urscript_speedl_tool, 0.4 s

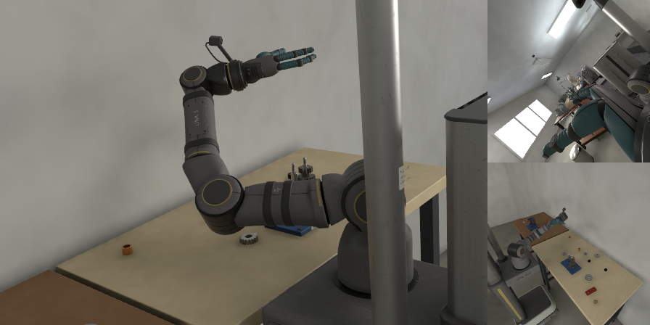R 86 207 1342, 83 -15 54, 54 -3 -84, 81, tips 13 -10 103, 18 89 104, 3 90 105. Base. Camera 624, -3 31 95, 99 11 0

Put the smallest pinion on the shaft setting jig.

speedl(in_tool([0.000, 0.000, 0.000, 0.00, 0.00, 0.00]), a=5)
rq_move(59)
set_thumb([0.000, 0.000, 0.000])
set_index([-0.012, 0.000, 0.000])
set_middle([0.004, -0.129, -0.083])
set_base([0.000, 0.000, 0.000])
